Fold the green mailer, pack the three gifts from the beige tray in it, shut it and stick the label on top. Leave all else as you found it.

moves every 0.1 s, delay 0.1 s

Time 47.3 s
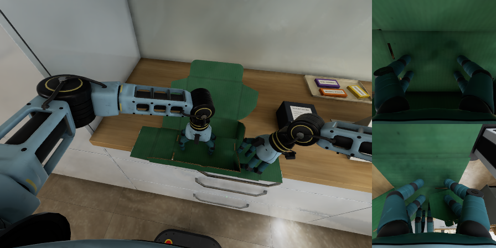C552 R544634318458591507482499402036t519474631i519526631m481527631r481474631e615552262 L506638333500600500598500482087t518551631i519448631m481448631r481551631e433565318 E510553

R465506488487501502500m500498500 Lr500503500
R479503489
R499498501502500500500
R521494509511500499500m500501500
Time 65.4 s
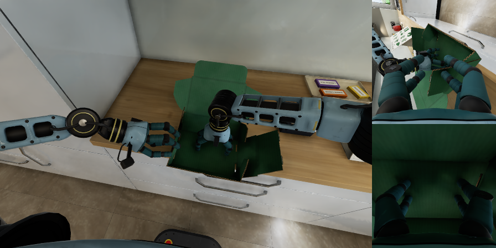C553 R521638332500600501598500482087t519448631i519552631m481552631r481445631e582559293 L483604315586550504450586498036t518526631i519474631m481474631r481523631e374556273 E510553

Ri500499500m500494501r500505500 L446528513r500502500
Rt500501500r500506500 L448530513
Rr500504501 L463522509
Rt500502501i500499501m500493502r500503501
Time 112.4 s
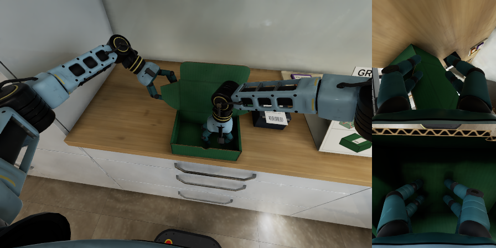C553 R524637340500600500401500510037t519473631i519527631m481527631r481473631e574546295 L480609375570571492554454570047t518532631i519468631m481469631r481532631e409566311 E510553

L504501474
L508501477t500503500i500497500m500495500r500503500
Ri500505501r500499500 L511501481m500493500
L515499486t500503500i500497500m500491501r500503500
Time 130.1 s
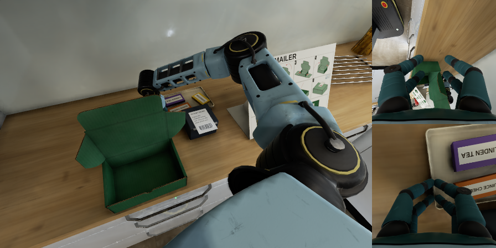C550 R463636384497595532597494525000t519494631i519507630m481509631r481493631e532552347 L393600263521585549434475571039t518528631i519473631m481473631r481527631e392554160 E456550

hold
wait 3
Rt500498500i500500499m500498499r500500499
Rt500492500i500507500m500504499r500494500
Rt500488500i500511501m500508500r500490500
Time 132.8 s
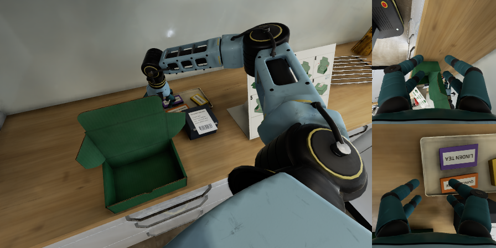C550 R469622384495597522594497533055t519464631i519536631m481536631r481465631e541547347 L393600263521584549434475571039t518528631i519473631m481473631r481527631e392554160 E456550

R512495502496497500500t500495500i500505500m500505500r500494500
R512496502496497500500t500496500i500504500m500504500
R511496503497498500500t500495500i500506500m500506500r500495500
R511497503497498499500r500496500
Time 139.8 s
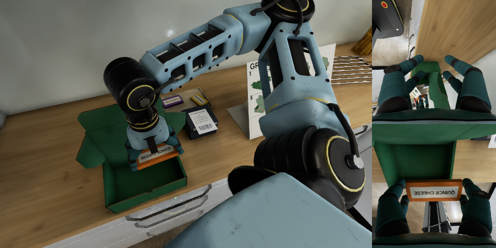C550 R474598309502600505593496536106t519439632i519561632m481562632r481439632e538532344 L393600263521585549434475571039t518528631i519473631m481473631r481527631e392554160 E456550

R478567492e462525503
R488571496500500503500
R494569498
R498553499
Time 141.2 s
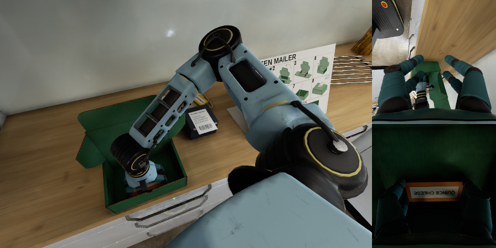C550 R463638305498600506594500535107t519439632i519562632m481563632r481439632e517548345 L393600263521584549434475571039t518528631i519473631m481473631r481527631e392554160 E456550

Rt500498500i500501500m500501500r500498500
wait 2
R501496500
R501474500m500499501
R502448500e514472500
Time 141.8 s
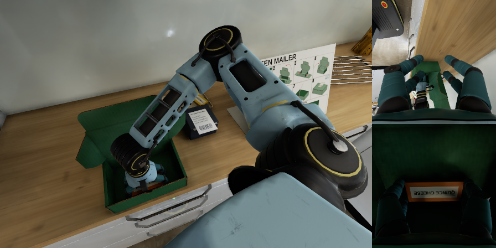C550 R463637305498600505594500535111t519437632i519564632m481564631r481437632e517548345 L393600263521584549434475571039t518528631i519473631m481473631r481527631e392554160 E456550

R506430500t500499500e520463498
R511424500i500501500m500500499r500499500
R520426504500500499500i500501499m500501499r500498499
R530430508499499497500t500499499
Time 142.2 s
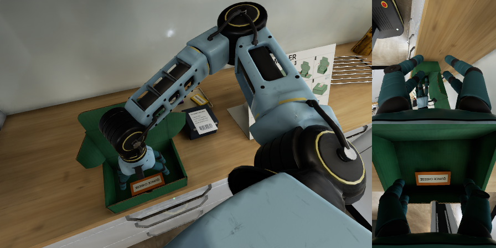C550 R465614305497600506594501535111t519436632i519564632m481564632r481436632e525538345 L393600263521584549434475571039t518528631i519473631m481473631r481527631e392554160 E456550

R541437514499498496500i500501499
R549444520498497495500
R554452528498497495500
R555459536498497496500
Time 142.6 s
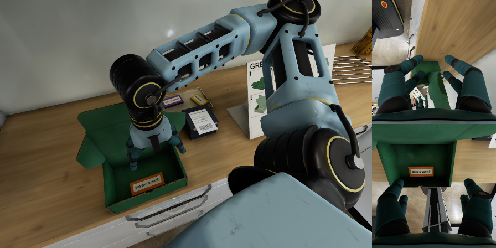C550 R479593311500600504593499537112t519435631i519565631m481565631r481435631e544532344 L393600263521584549434475571039t518528631i519473631m481473631r481527631e392554160 E456550

R552467546
R546475555499498498500
R538484564499499499500
R530493570
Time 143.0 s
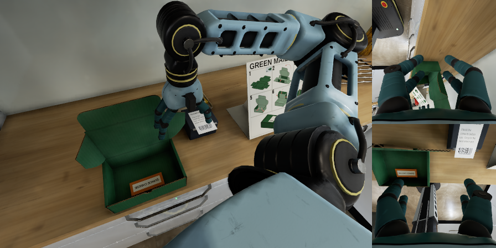C550 R495582327501600502592499540112t519435631i519565631m481565631r481435631e567540338 L392600263521584549434475571039t518528631i519473631m481473631r481527631e391554160 E456550

R521502574500500500500
R513508575501500501500
R503516575503500501500
R494522573504500501500e484493509
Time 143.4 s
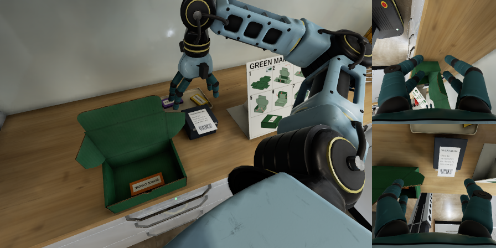C550 R502582352499600500592501540112t519435631i519565631m481565631r481435631e574546335 L392600263521584549434475571039t518528631i519473631m481473631r481527631e392554160 E456550

R485529570505500501500
R480533566
R476539561505500501500
R473544557t500501500r500501500
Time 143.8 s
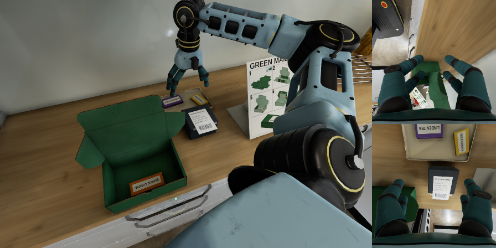C550 R496592377499600502592500540112t519435631i519565631m481565631r481435631e566544339 L393600263521585549434475571039t518528631i519473631m481473631r481527631e392554160 E456550

R471549553504499501500
R469551549504499501500t500501501i500498501m500499501r500502501
R468553546t499500500i500499500m500499500r500501500
R469551542504499501500
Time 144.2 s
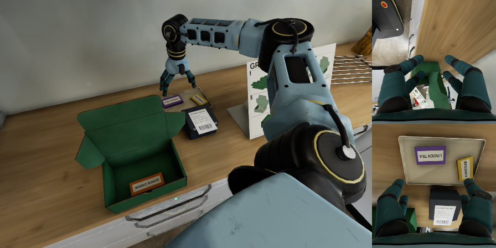C550 R486609395499600504591500541112t519436631i519564631m481565632r481436631e550544345 L393600263521585549434475571039t518528631i519473631m481473631r481527631e392554160 E456550

R478536529
R489519514r500499500
hold
R501500500502500501500
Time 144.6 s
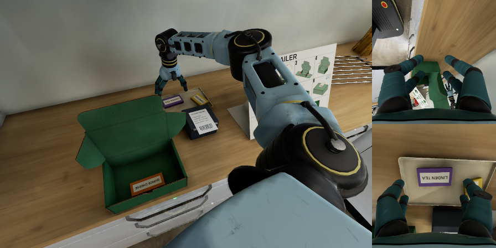C550 R479621404498600506591499541111t518436631i519564631m481564631r481436631e534550347 L393600263521585549434475571039t518528631i519473631m481473631r481527631e392554159 E456550

hold
hold
hold
hold
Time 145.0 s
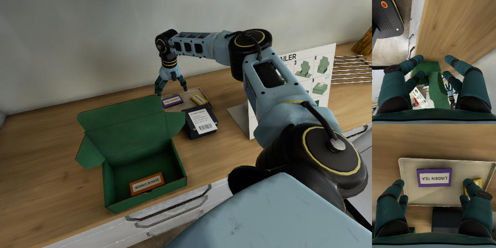C550 R479621405497600507591499541111t518436631i519564631m481564631r481436631e533550347 L393600263521585549434475571039t518528631i519473631m481473631r481527631e392554160 E456550

R501500499
hold
hold
hold
R499514502t501501500i500499500m500499500
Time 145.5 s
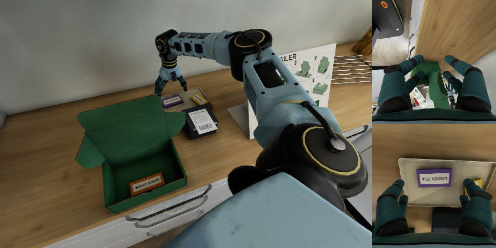C550 R479621405497600507591499541111t518436631i519564631m481564631r481436631e533550347 L393600263521585549434475571039t518528631i519473631m481473631r481527631e392554160 E456550

R499527504499499500500r500501500
R499531504
R500525502
R500519500i500501500m500501500
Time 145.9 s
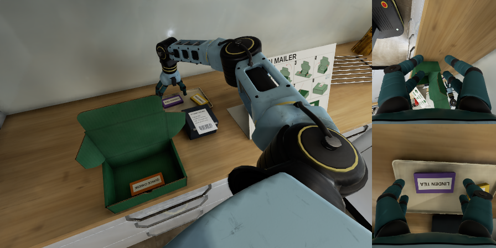C550 R478629406498600506591500542109t519437631i519563631m481563631r481437631e530554347 L393600263521585549434475571039t518528631i519473631m481473631r481527631e392554160 E456550

R501517499
R501517498
R501516499
R500511499
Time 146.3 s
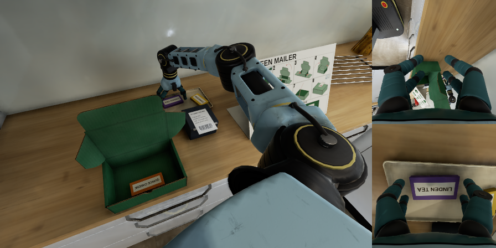C550 R478635406498600506591500542110t519437631i519564631m481564631r481437631e528558347 L393600263521585549434475571039t518528631i519473631m481473631r481527631e392554160 E456550

hold
R501501499
hold
Rt500512500i500488500m500489500r500511500
hold
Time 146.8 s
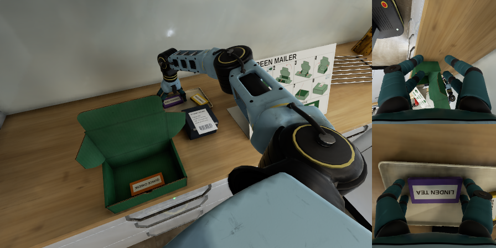C550 R478638406497600506591500542110t519437631i519564631m481564631r481437631e527559346 L393600263521585549434475571039t518528631i519473631m481473631r481527631e392554160 E456550

Rt500511500i500489500m500489500r500511500
Rt500501501i500498501m500499501r500500501
Rt500506502i500489503m500490503r500508503
Rt500512502i500480503m500481503r500517503
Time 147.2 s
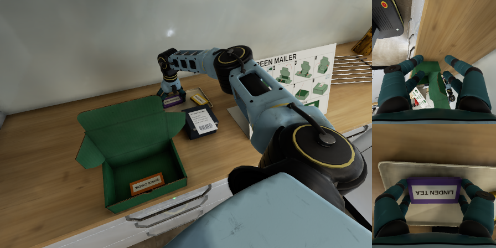C550 R478638406497600506591500542097t519444631i519557631m481558631r481443631e527559346 L393600263521585549434475571039t518528631i519473631m481473631r481527631e392554160 E456550

Rt500515502i500478503m500478503r500520503
Ri500480502m500480502r500520502
Rm500481502
Rm500482502
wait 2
R502475497
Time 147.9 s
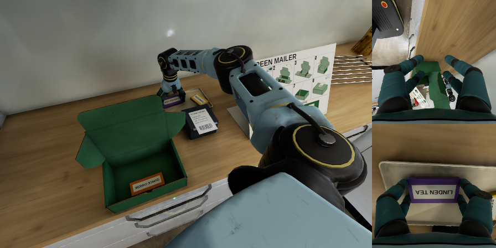C550 R478638406497600506591500542093t519446632i519555632m481555632r481445632e527559347 L393600263521584549434475571039t518528631i519473631m481473631r481527631e392554160 E456550

R503450494e518471503
R510433484e534461502
R518432473500501500500
R526438464
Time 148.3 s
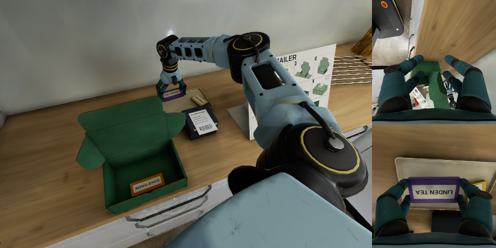C550 R480622403497600507591499542093t519446632i519555632m481555632r481445632e534552347 L393601263521585549434475571039t518528631i519473631m481473631r481527631e392554159 E456550

R531443459498501499500
R532447454
R532450451497501499500
R531454446497501499500
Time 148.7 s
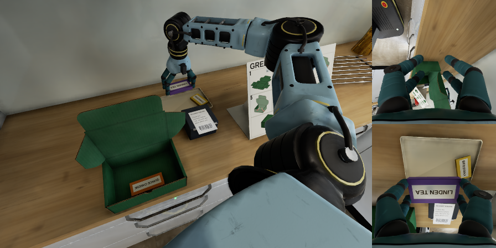C550 R490602389497600507591500541093t519446632i519555632m481555632r481445632e553543344 L393600263521584549434475571039t518528631i519473631m481473631r481527631e392554160 E456550

R529458442
R526463438496500498500
R522467434
R516473431496500497500
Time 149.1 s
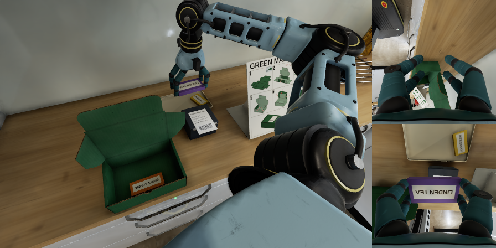C550 R499588370497600505592500540093t519446632i519555632m481555632r481445632e569545338 L393600263521584549434475571039t518528631i519473631m481473631r481527631e392554160 E456550

R509478428496500497500
R500485426497500497500
R492491425498500497500
R482498427499500497500e481480509
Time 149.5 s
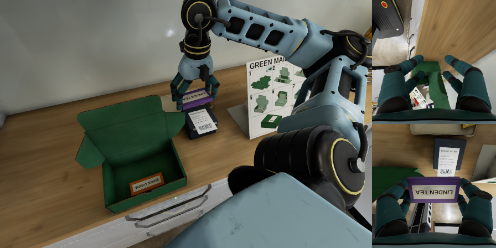C550 R501581345500600503592499540093t519446632i519555632m481555632r481445632e575546334 L392600263521585549434475571039t518528631i519473631m481473631r481527631e391554160 E456550

R475505429499501497500
R467514435
R460522442499502500500
R454531452500502502500
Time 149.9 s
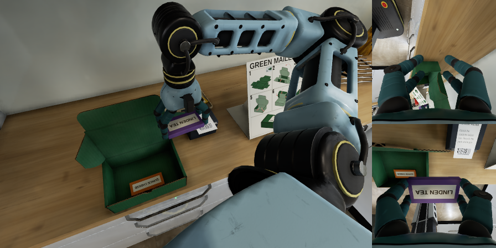C550 R492583322503600504592495539093t519446632i519555632m481555632r481445632e565538339 L392600263521585549434475571039t518528631i519473631m481473631r481527631e391554160 E456550

R450538461500502503500e432480513
R449545469500502504500
R452551476500502505500
R461559483501502505500
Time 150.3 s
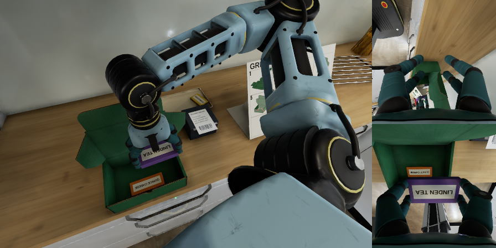C550 R474597309502600505593496536093t519446632i519555632m481555632r481445632e542531344 L393600263521585549434475571039t518528631i519473631m481473631r481527631e392554160 E456550

R471565489
R482571494e462527502
R490570496e470529501
R497555498
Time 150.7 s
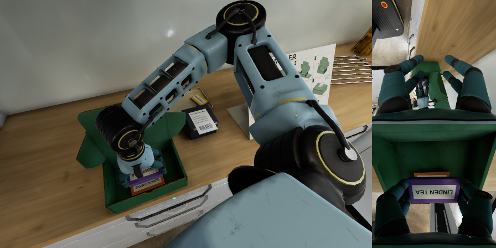C550 R464620306500600506594498535093t519446632i519555632m481555632r481445632e524537345 L393600263521585549434475571039t518528631i519473631m481473631r481527631e392554160 E456550

R500536499
R501522499
R501516499
R501510499i500480502r500517502
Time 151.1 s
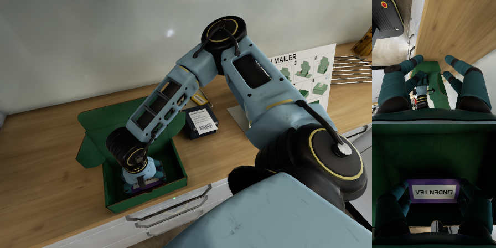C550 R463633305499600506594499535093t519446632i519555632m481555632r481445632e518544345 L393600263521584549434475571039t518528631i519473631m481473631r481527631e392554160 E456550

hold
R501501500
hold
hold
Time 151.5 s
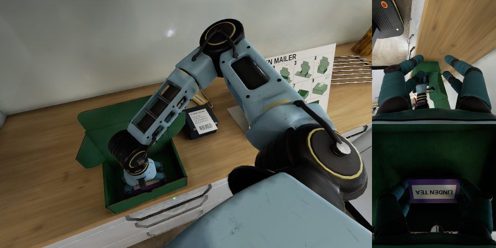C550 R463635305498600506594500535093t519446632i519555632m481555632r481445632e517545345 L393600263521584549434475571039t518528631i519473631m481473631r481527631e392554160 E456550

Rt500507501i500490501m500491501r500509501
Rt500501500i500501500m500501500r500501500
Rt500498500i500502500m500502500r500498500
Rt500496500i500503500m500503500r500496500
Ri500502501m500502501
Rr500498501
Ri500500501m500500501
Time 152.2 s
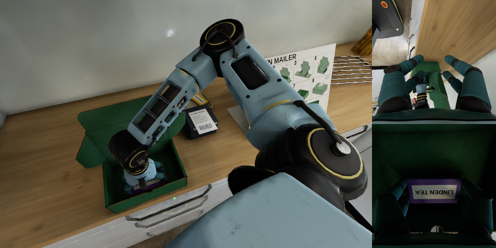C550 R463635305498600506594500535102t519442631i519559632m481560632r481441632e518545345 L393600263521584549434475571039t518528631i519473631m481473631r481527631e392554160 E456550

Ri500499500
R502485500m500499500
R502458500
R506434500t500501500i500501499m500501499r500498499
R512423501t500506501i500494501m500494501r500506501e533464499
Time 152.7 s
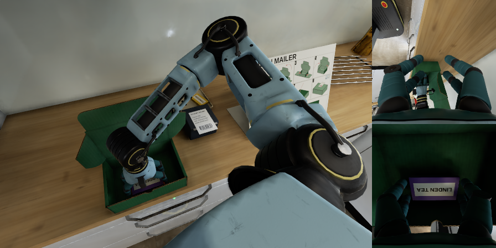C550 R463630305498600506594500535101t519441631i519559632m481559633r481440633e519543345 L393600263521584549434475571039t518528631i519473631m481473631r481527631e392554160 E456550

R523423505499500499500t500501500i500499499m500499499r500500498e542468497
R535428510499501497500r500501498e553477497
R546436517498502496500t500499499i500500499m500500498r500500498e564488495
R554444523498503495500m500501500r500499500e571501493
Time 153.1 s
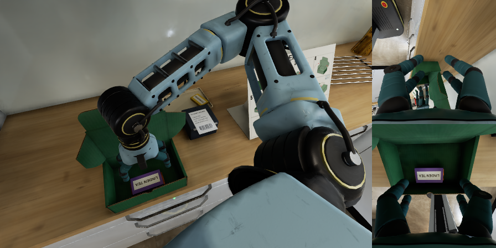C550 R470603307498600506594500535097t519444632i519557632m481557632r481442632e534532345 L393600263521584549434475571039t518528631i519473631m481473631r481527631e392554160 E456550

R558453532498505495500t500505501i500492502m500494502r500506502e573512488
R557461543498508496500t500502501i500497501m500497501r500504501e571523484
R552471554498511497500t500507501i500489501m500488501r500513501e563528481
R544480564498515499500t500500499i500501499m500502499r500499499
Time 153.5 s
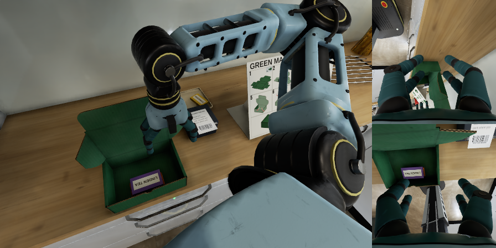C550 R488586318501600504596498529090t519446632i519553632m481554633r481445632e560535341 L393600263521584549434475571039t518528631i519473631m481473631r481527631e392554160 E456550

R537491571498519500500t500505500i500493501m500494501r500506501
R530499576499523500500t500496499i500506498m500505498r500495498
R523508578500526500500i500505499r500496499
R517515579501530500500
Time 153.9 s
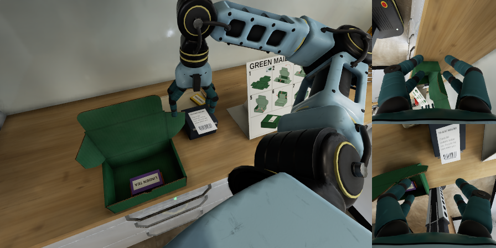C550 R501581341500600499600500509084t519449632i519549633m481551633r481449633e574545334 L392600263521584549434475571039t518528631i519473631m481473631r481527631e391554160 E456550

R512522578501533500500
R507528577502535500500
R505533575502536499500
R504538573502535499500
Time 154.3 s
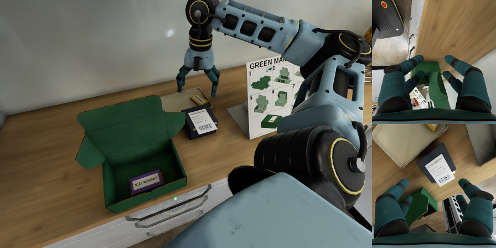C550 R505588368499600498596500472093t519445631i519555631m481555631r481445631e573546336 L392600263521585549434475571039t518528631i519473631m481473631r481527631e392554160 E456550

R506545569502534499500m500499500r500501500e470494515
R508551564503531500500
R511556559503528500500t500503501i500497501m500496501r500503501
R513560555503525500500t500507501i500490501m500489501r500510501
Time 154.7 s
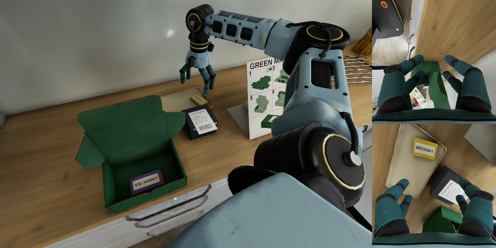C550 R506603392500600497577498436094t519445631i519555631m481555631r481445631e562545341 L393600263521585549434475571039t518528631i519473631m481473631r481527631e392554160 E456550

R512552543503519500500t500502500i500497500m500495500r500503500
R508532525503512500500t500498499i500502499m500503499r500498499
R504513510503505500500
hold
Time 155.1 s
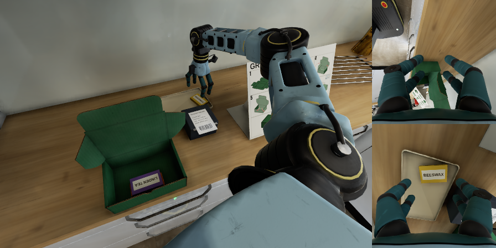C550 R510620408500600498559498419086t519448631i519550632m481549631r481450632e551549345 L393600263521585549434475571039t518528631i519473631m481473631r481527631e392554159 E456550

Rm500502500
hold
R500502500
R501515500
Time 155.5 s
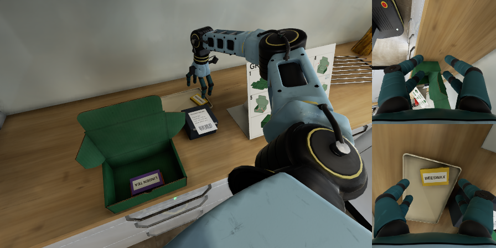C550 R510621409500600500558500419091t519446631i519554631m481554631r481446631e550549346 L393600263521585549434475571039t518528631i519473631m481473631r481527631e392554160 E456550

R502528500
R502531499500499500500
R501525499
R501519499
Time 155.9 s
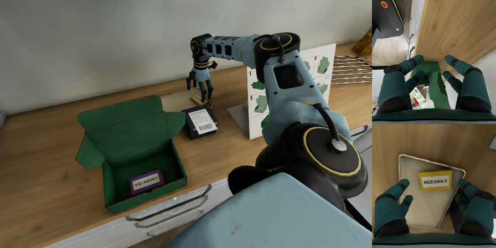C550 R511629409500600499558500419092t519446631i519554631m481554631r481446631e549552346 L393600263521585549434475571039t518528631i519473631m481473631r481527631e392554160 E456550

R501516498
R501516498
R500515498
R500511499
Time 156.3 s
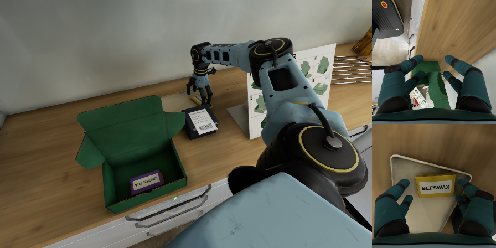C550 R511635409500600500559500419092t519446631i519554631m481554631r481446631e547555346 L393600263521585549434475571039t518528631i519473631m481473631r481527631e392554160 E456550

hold
hold
hold
Rt500507500i500494500m500494500r500506500
Rt500513500i500488500m500488500r500512500
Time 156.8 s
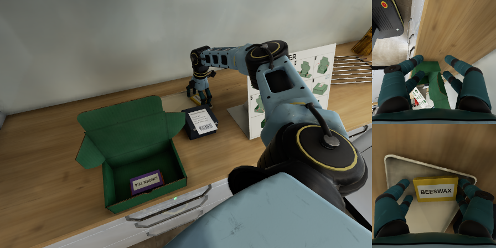C550 R511638409500600500559500419092t519446631i519554631m481554631r481446631e546556346 L393600263521585549434475571039t518528631i519473631m481473631r481527631e392554160 E456550

Ri500488500m500488500r500512500
Rt500503500i500496500m500495500r500504500
Rt500506501i500490501m500489501r500508501
Rt500512500i500482500m500481500r500517500
Rt500514499i500479499m500478499r500520499
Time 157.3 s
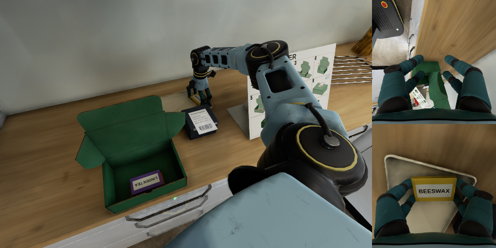C550 R511638409500600500559500419075t519454631i519546631m481546631r481454631e546556346 L393600263521585549434475571039t518528631i519473631m481473631r481527631e392554160 E456550

Rt500514499m500480499
hold
hold
Rm500479499
hold
R501498498
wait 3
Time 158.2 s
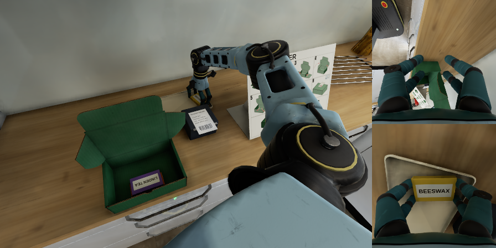C550 R511638409500600500559500419074t519455631i519546631m481546631r481455631e546556346 L393600263521585549434475571039t518528631i519473631m481473631r481527631e392554160 E456550

R500474499
R500449498
R499431492500498500500
R497428484500494500500e522473493
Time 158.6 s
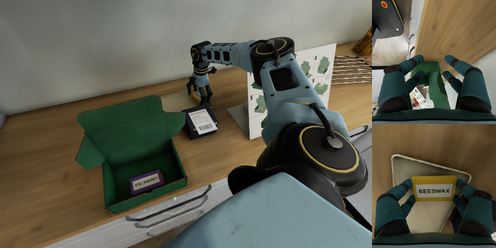C550 R511631409500600500559500419074t519455631i519546631m481546631r481455631e549553345 L393600263521585549434475571039t518528631i519473631m481473631r481527631e392554159 E456550

R494433471500488500500e526477491
R490439459500483499500
R490447448499478499500
R491452442499474499500
